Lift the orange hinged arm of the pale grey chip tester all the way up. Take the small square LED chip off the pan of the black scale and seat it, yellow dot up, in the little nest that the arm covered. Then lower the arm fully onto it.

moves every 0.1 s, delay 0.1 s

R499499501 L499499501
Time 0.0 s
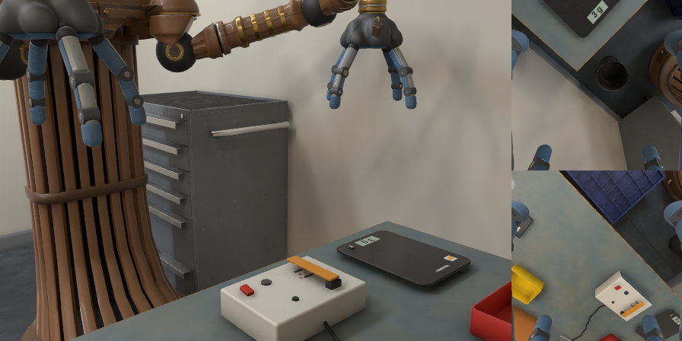C514 R439524407500600500578500563195t500390679i609500679m500609679r391500679e343470446 L567529520500600500422500437195t500610679i610500679m500390679r390500679e551473623

Li503500499r497500499
Li513500495r487500495
Li523500489r477500489
Li529500483r471500483
Li523500484r477500484
hold
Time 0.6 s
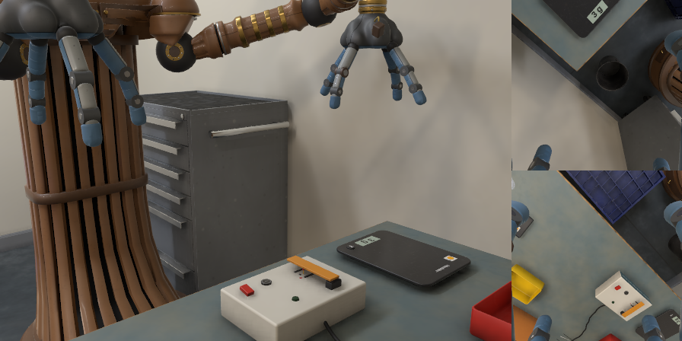C514 R439524407500600500578500563195t500390679i609500679m500609679r391500679e343470446 L567529520500600500422500437195t500610679i641500663m500390679r360500663e551473623

Li505500495r495500495
Li505500496r495500496
Li504500496r496500496
L497500497t500494500m500506500
L493502491499500499500t500488500m500512500
L489505483t500488500m500512500
L484507477499500499500t500491500m500511500
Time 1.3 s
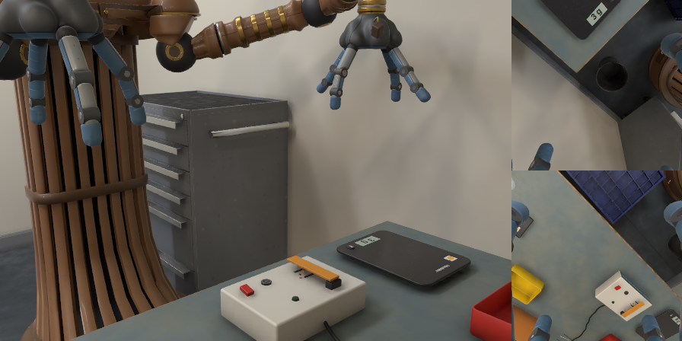C514 R439524407500600500578500563195t500390679i609500679m500609679r391500679e343470446 L565530518500600499422500437181t500600679i642500662m500400679r358500661e551474620

L480509470498500499500t500494500m500511500e498505471
L477511463498500499500t500496500m500511500e496505465
L475513460498500498500t500495500m500511500e495507461
L474514459t500493500m500511500e493508460
L474515460498500499500t500492500m500511500e492509460
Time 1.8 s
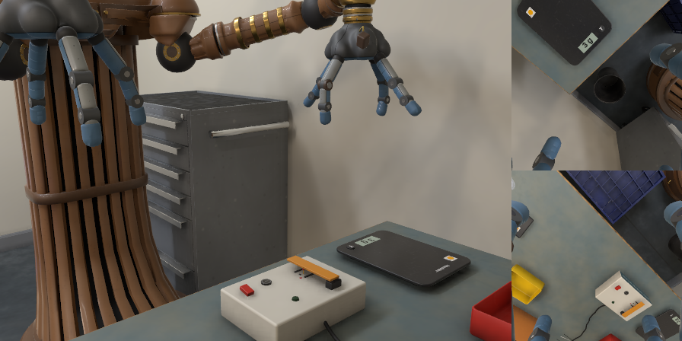C514 R439524407500600500578500563195t500390679i609500679m500609679r391500679e343470446 L554537498502600498422500437154t500590679i641500662m500416679r359500662e548476602

L475516461498500498500t500492500m500511500e491511461
L476516461497500498500t500492500m500512500e490512462
L475517461t500492500m500512500e488513462
L476519462498500499500t500492500m500512500e486514461
L476521462497500498500t500492500m500512500e485514462
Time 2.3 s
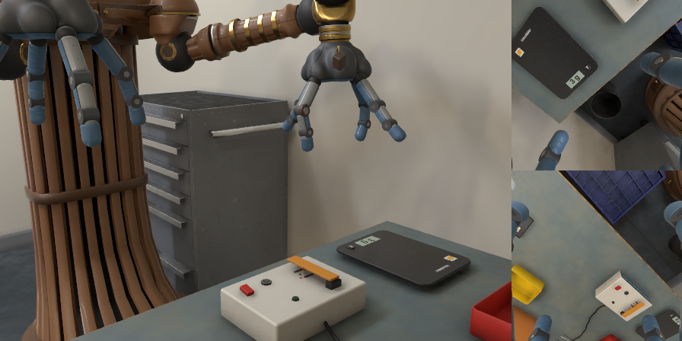C514 R439524407500600500578500563195t500390679i609500679m500609679r391500679e343470446 L541546476504600495423500437124t500577679i641500662m500434679r359500662e542482582

L477523463t500492500m500512500e484517464
L478524464498501499500t500489500m500513500e482517464
L479526466497501498500t500488499m500513498e482518466
L479530468497500498500t500488500m500513493e481520467
L481533470t500488500m500512489e480521470
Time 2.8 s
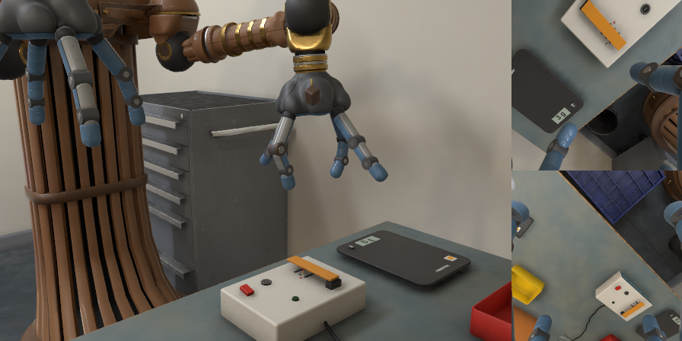C514 R439525407500600500578500563195t500390679i609500679m500609679r391500679e343470446 L528560455507599492422500437089t500561679i641500662m500453678r359500662e533490563

L484537474498500498500t500488500m500511486
L488536481497500498500t500487496m500511490
L492534489t500487491m500510495
L497527495t500489489m500504499
L499519499t500489488m500504500
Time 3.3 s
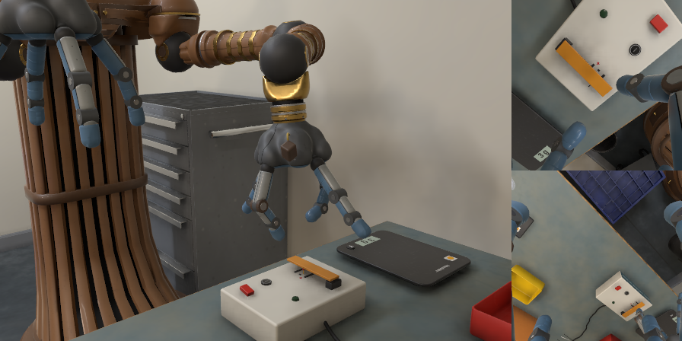C514 R439524407500600500578500563195t500390679i609500679m500609679r391500679e343470446 L521579443509599490423500437050t500540673i641500662m500471663r359500662e526501554

L500510501t500489492e497507498
Lt500492496e498502498
Lt500500502i504500496m500503498r496500496
Lt500501501i502500499m500510494r498500499
Lt500502499i505500496m500499500r495500496
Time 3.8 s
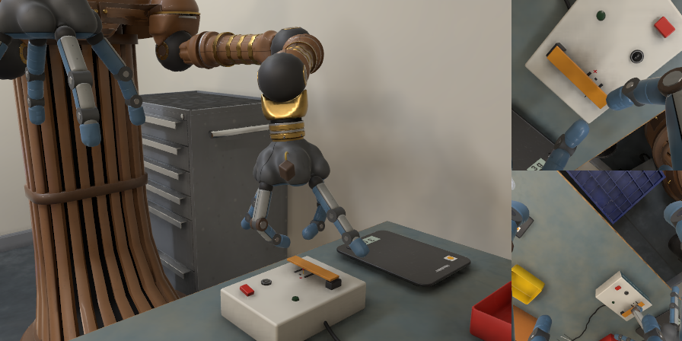C514 R439524407500600500578500563195t500390679i609500679m500609679r391500679e343470446 L521583443509599489422500437036t500530665i641500662m500474662r359500662e526502554

Lt500499498m500497502
Lt500497499
L500498503
hold
Lt500499500
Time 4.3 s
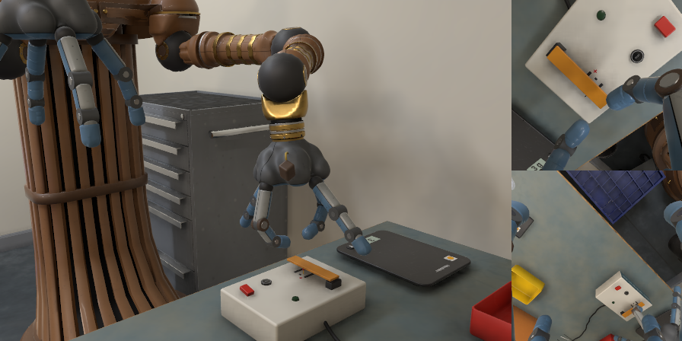C514 R439524407500600500578500563195t500390679i609500679m500609679r391500679e343470446 L521583443509599489422500437035t500528663i646500658m500473663r354500658e527502555

hold
hold
L500504501
L499509501
L498513501
L498516501
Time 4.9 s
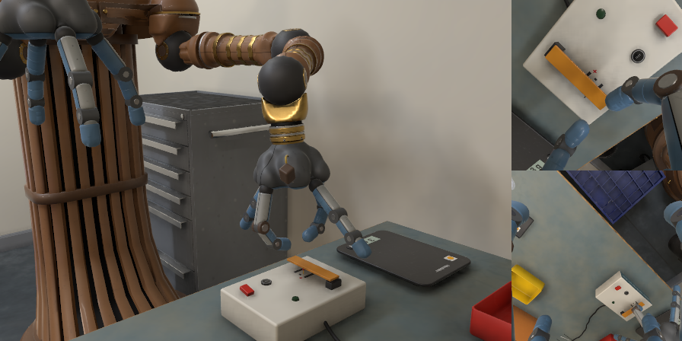C514 R439524407500600500578500563195t500390679i609500679m500609679r391500679e343470446 L521586443509599489422500437034t500527663i646500658m500473663r354500658e526504554

L498516502
L499514502
L500509501499501499500e497506497
L500505501e497502497
L500501502
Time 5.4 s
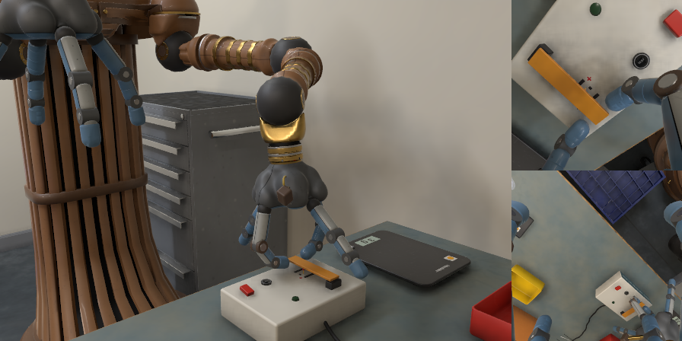C514 R439525407500600500578500563195t500390679i609500679m500609679r391500679e343471446 L520594443509599489422500437034t500527663i646500658m500473663r354500658e526507554

hold
hold
hold
L500499501t500495500m500505500
hold
Lt500495500m500505500
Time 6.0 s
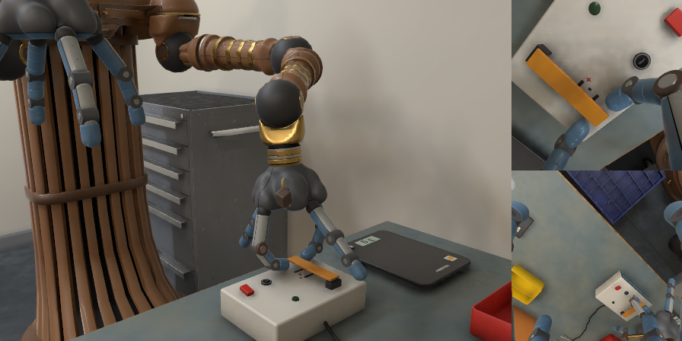C514 R439524407500600500578500563195t500390679i609500679m500609679r391500679e343470446 L520594443509599489422500438029t500524663i646500658m500475663r354500658e526507554

Lt500495500m500505500
Lt500495500m500505500
Lt500495500m500505500
Lt500499499m500502499
Lt500498497i497500502m500504496r503500502
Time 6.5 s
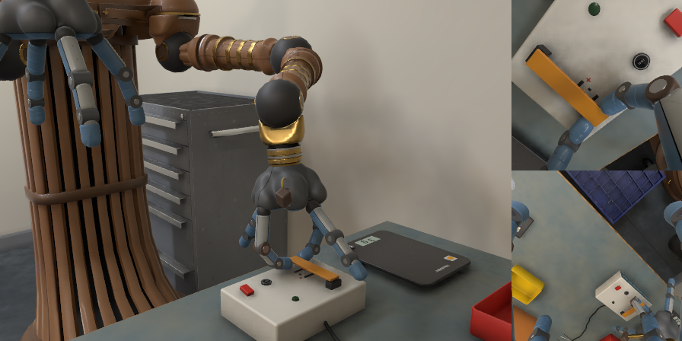C514 R439524407500600500578500563195t500390679i609500679m500609679r391500679e343470446 L520594443509599489422500438018t500519664i646500658m500480664r354500658e526507554

Li494500505r506500505
Lt500496498i492500506m500505497r508500506
Li492500506r508500506
Li492500506r508500506
Li492500505r508500505
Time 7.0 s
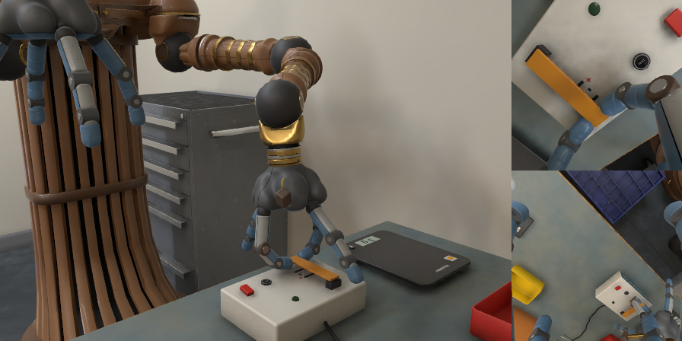C514 R439524407500600500578500563195t500390679i609500679m500609679r391500679e343470446 L520594443509599489422500438018t500518663i635500666m500481663r365500666e526507554

L500497501i492500505r508500505
L500492501
L501486501499500500500
L502481499i498500502r502500502
L504477497499500499500
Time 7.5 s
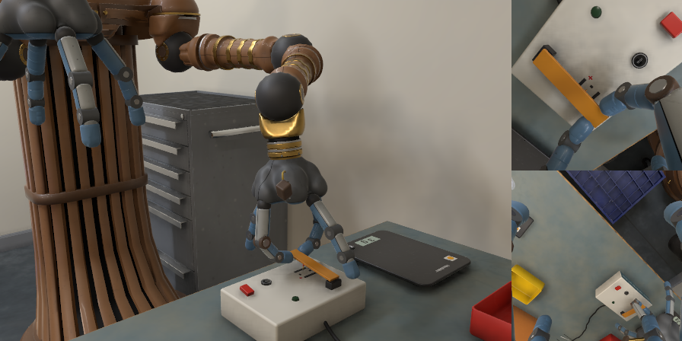C514 R439524407500600500578500563195t500390679i609500679m500609679r391500679e343470446 L521589442509599488422500438018t500518663i628500671m500481663r372500671e526505554

L507474494498500499500e496490494
L510474490498500499500e492488492
L512474486498499498500
L514478484498499498500
L516481482498500499500
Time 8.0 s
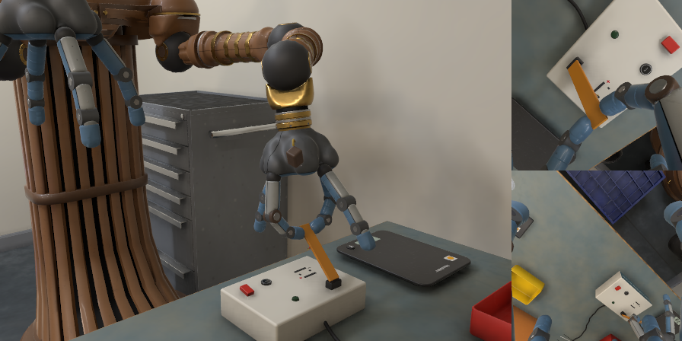C514 R439524407500600500578500563195t500390679i609500679m500609679r391500679e343470446 L527576435512598485422500437017t500518663i627500672m500481663r373500672e523499551

L516486482498500499500
L516490482498500498500
L514494484498500498500
L512497487498500498500
L510499490498500498500
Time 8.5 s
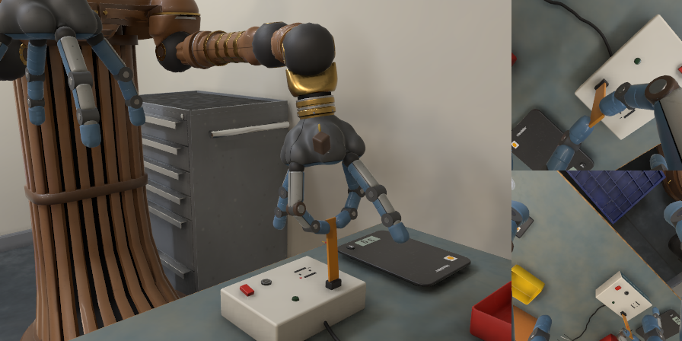C514 R439525407500600500578500563195t500390679i609500679m500609679r391500679e343470446 L535571425513598483422500437017t500518663i627500672m500482663r373500672e513499542

L507499493
L505499496498500499500
L503500498
L502499500
hold
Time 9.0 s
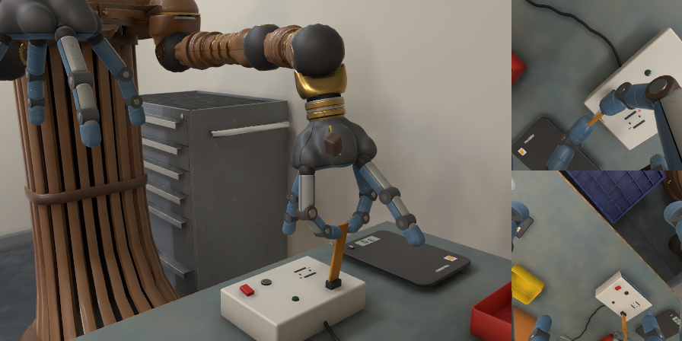C514 R439524407500600500578500563195t500390679i609500679m500609679r391500679e343470446 L537572422514597481422499437017t500518663i627500672m500481663r373500672e509501539

L500499502
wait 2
Lt500498499m501502499
Lt500500501m500501500
Lt500501500m500499500
Lt500502500m500498500
Lt500502499m500498499
Lt500503499m500497499
Lt500507499i508500495m500494500r492500495
Lt500506500i513500491r487500491
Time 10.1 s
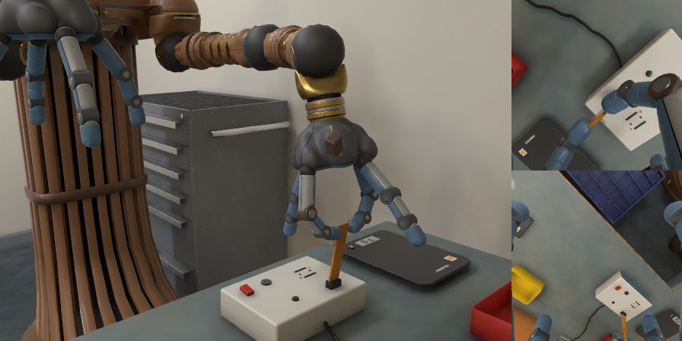C514 R439525407500600500578500563195t500390679i609500679m500609679r391500679e343470446 L538572422515597481422500437027t500524663i628500671m499477663r372500671e509501539

Li513500490m501496500r487500490
Li511500491r489500491
L499497503i508500494r493500494
L497493505i505500496r495500496
L494490510i502500498e506492504
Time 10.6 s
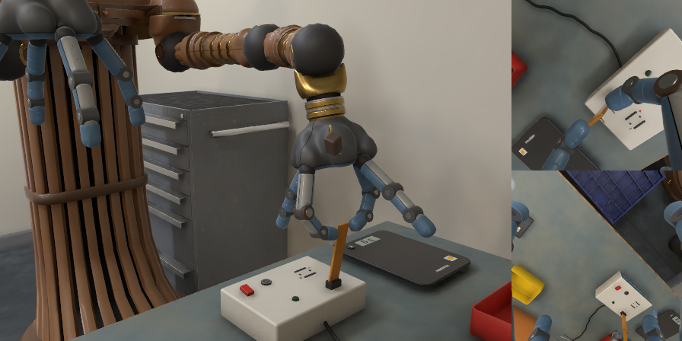C514 R439525407500600500578500563195t500390679i609500679m500609679r391500679e343470446 L537571422515597481422500437035t500527663i645500658m500473663r356500659e510500540

L490492517
L488494526i503500497
L490496536
L495498543501500501500
L503502549502500502500e531497536
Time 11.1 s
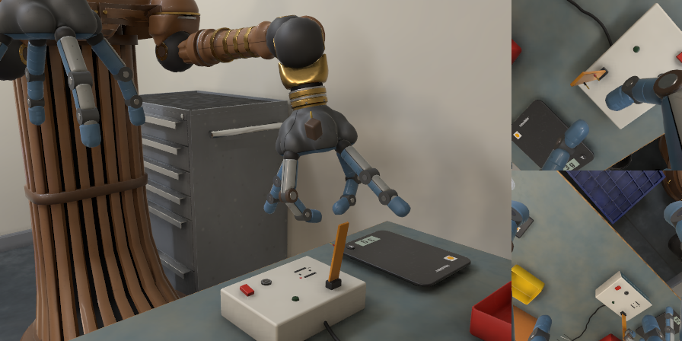C514 R439524407500600500578500563195t500390679i609500679m500609679r391500679e343470446 L532568437516597481422500437035t500527663i643500660m500473663r354500658e527495556

L511506550504499504500e526499533
L519509549506498506500e521506528
L524512546508498508500e516511523
L529515544508498508500e514513521
L532516542508498507500e511513517
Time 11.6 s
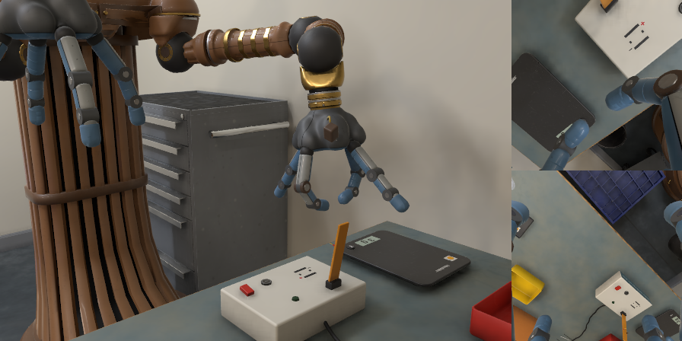C514 R439524407500600500578500563195t500390679i609500679m500609679r391500679e343470446 L542574463507599491424499435035t500527663i644500660m500473663r354500658e540496574

L533517540508497507500e508513513
L534518538508497507500
L535519536508498506500
L535521534507498505500
L534523532506498505500e501517502
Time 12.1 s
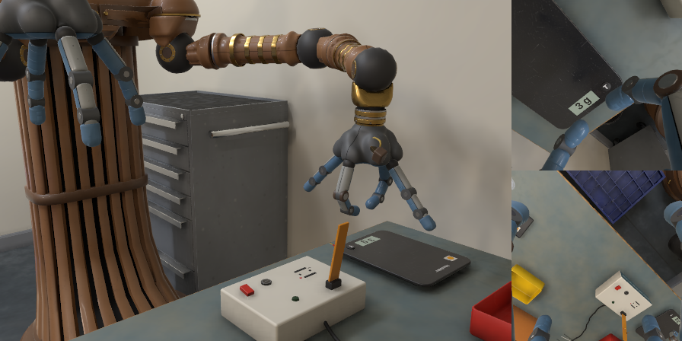C514 R439524407500600500578500563195t500390679i609500679m500609679r391500679e343471446 L561585483495600505427500432035t500527663i644500660m500473663r354500658e545504583

L531523528504499503500e500514502
L525522522e501514503
L517519515e500512501
L509516509
L504508504
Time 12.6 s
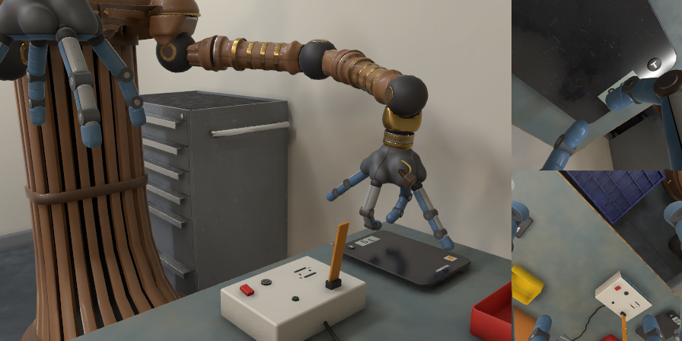C514 R439524407500600500578500563195t500390679i609500679m500609679r391500679e343470446 L573596493492599508428500431035t500527663i644500660m500473663r354500658e546509586

hold
hold
hold
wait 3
L499499500
hold
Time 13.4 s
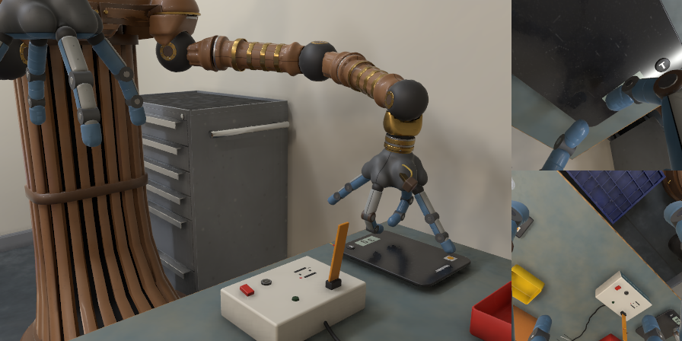C514 R439524407500600500578500563195t500390679i609500679m500609679r391500679e343470446 L573598494492599508428500431035t500527663i644500660m500473663r354500658e546510587

hold
hold
L502503503500499500500t500499499i502500498m500501500
L504506505t500497498i501500499m500503498r502500502
L504508505t500497500i503500498m500502500r500500499
L502508503t500499500i503500497m500501500
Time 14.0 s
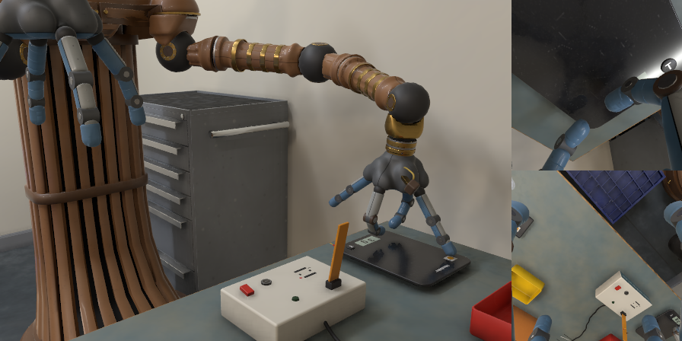C514 R439524407500600500578500563195t500390679i609500679m500609679r391500679e343470446 L575600495492599508428500430030t500525662i643500660m500475662r355500659e546512587

L500506502500499500500t500499499i499500500m500503499r502500502
L499504502t500498498i492500506m500504498r503500503
L497502504t500498499i493500506r504500503
L494501507i492499506r505500503
L489501512r504500503
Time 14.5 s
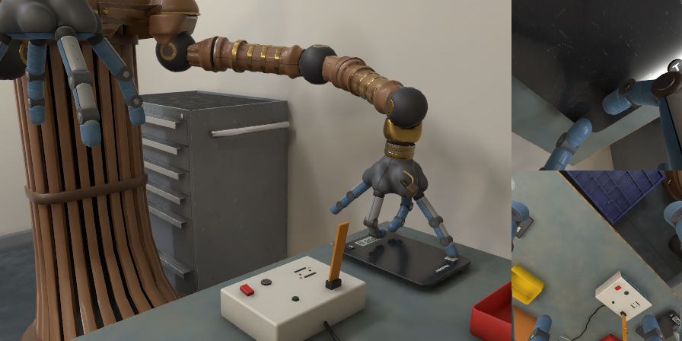C514 R439524407500600500578500563195t500390679i609500679m500609679r391500679e343470446 L574601496493600507429500430025t500523661i645500658m500478661r363500665e547512590

L485501516t500499500i492500506m500501500r506500504e504498510
L483501518r508500505
L482501518r506500504
R500499501 L485501515t500501502i502500499m500498502r486500489
L488500512r485500489
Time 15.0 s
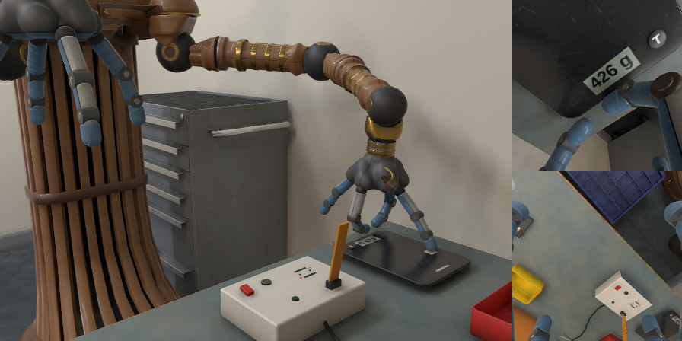C514 R439524407500600500578500563195t500390679i609500679m500609679r391500679e343470446 L566602504494600506429500430024t500522662i645500658m500479661r367500668e551511601

L493495507i502500499r487500490
L497489502i499500501
L501487499501502501500i498500502r498500498
L503488497500504501500i499500501
L506489493499509500500
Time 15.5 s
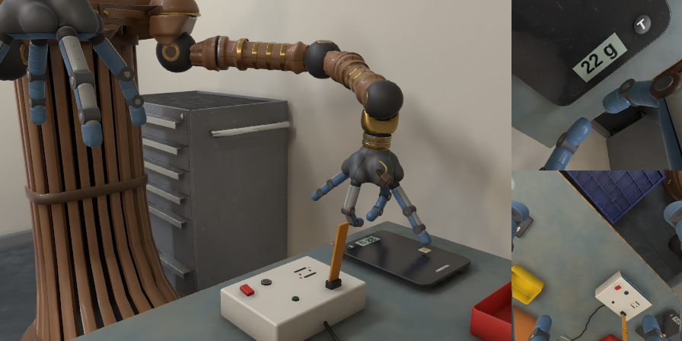C514 R439524407500600500578500563195t500390679i609500679m500609679r391500679e343470446 L565597505492599508427500432026t500523663i646500657m500477662r354500658e551509601

L511490489498515499500e496497482
L516492485498517499500e494498477
L519493482498517499500e492500473
L520495479498517499500e489502472
L520496479498517499500e488504469
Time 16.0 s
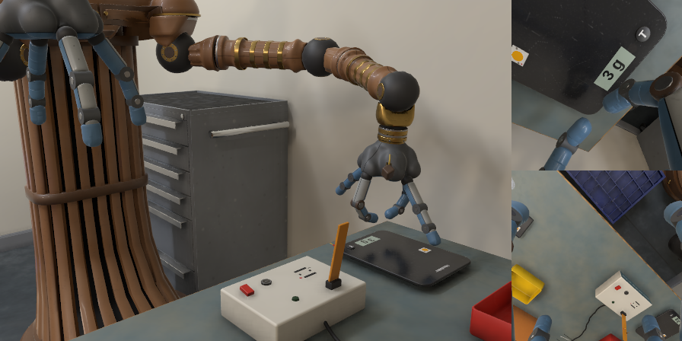C514 R439524407500600500578500563195t500390679i609500679m500609679r391500679e343470446 L575593495495600506409498458026t500523663i646500657m500477662r354500657e548507591

L520499480497517498500e488505470
L521500480497517498500e486507469
L521500480497517498500e484506464
L519504481497517498500e482509464
L516502483497517498500
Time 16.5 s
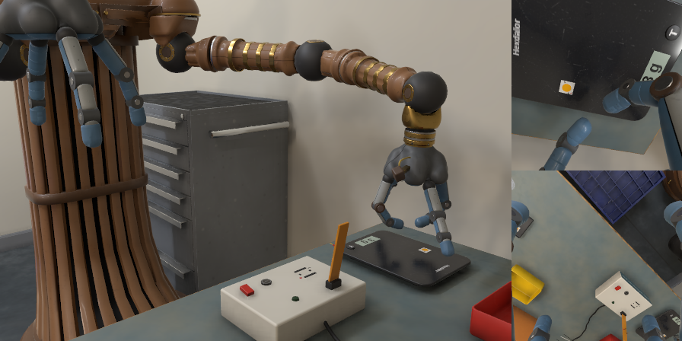C514 R439525407500600500578500563195t500390679i609500679m500609679r391500679e343471446 L586594484498600503401498490026t500523663i646500657m500477662r354500657e541510575

L512504488498517498500
L508506493498514498500
L504505497498510498500
L501502500499506499500
L500500501499502499500
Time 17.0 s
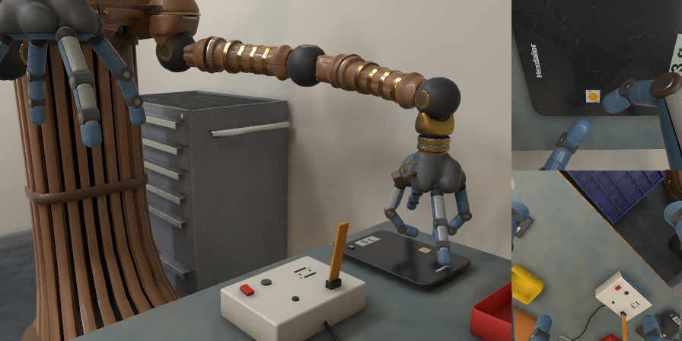C514 R439524407500600500578500563195t500390679i609500679m500609679r391500679e343470446 L590597479499600501401499513026t500523663i646500657m500477662r354500657e537512568

hold
L499499502
hold
hold
L498503500
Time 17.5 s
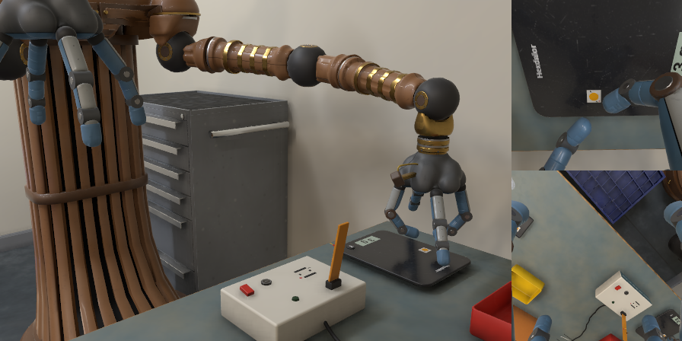C514 R439524407500600500578500563195t500390679i609500679m500609679r391500679e343470446 L591597479500600500401500513026t500523663i646500657m500477662r354500657e537512569

L497507499
L497510498500499500500
L498510499
L498509500
L499507501
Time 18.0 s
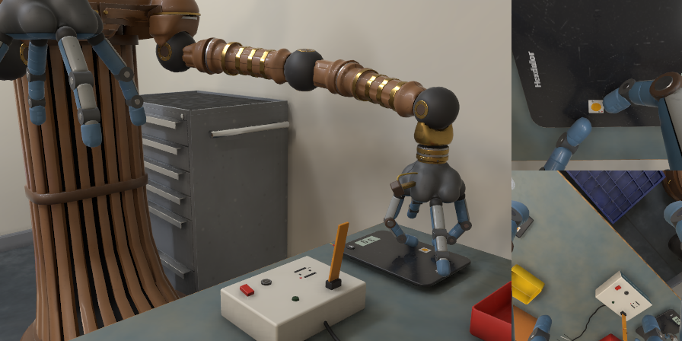C514 R439524407500600500578500563195t500390679i609500679m500609679r391500679e343470446 L590602478500600500401500512026t500523663i646500657m500477662r354500657e535516566

L499504501
L499502502
hold
hold
hold
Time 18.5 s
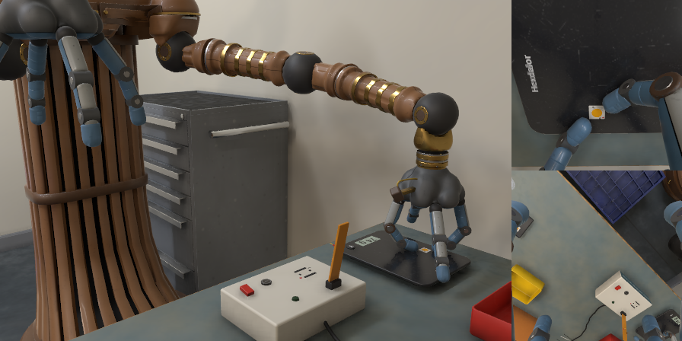C514 R439524407500600500578500563195t500390679i609500679m500609679r391500679e343470446 L590604477500600500401500512026t500523663i646500657m500477662r354500657e534517565

hold
L498499503
hold
hold
hold
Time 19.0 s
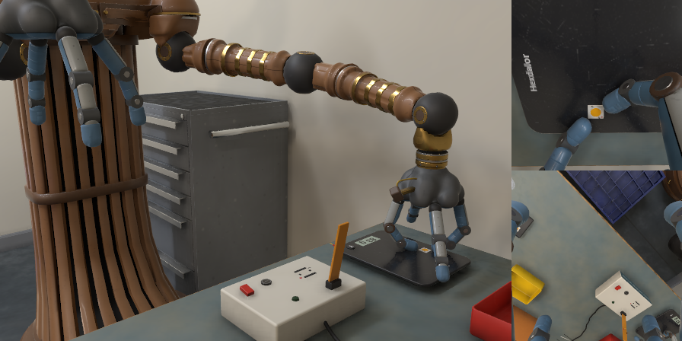C514 R439524407500600500578500563195t500390679i609500679m500609679r391500679e343470446 L590604478500600500401500512026t500523663i646500657m500477662r354500657e535516566

L498500502t500501500
hold
hold
Lt500498501m500502501
Lt500496501m500504501
